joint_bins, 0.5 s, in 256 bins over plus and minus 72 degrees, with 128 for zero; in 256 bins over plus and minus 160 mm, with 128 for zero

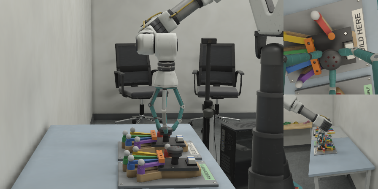R joints 41 38 -57 90 -127 88 130, 486 -159 87, 0 0 -100, -2 100 0, 41, tips 0 -27 199, 26 10 199, -21 17 199. Torso joints 531. Base. Camera 1692 800 458, -74 -66 -16, -66 75 0

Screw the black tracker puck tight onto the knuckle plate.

125 126 133 128 126 130 156 38 128 128 128 126 134 128 125 122 128 128 128 128 128
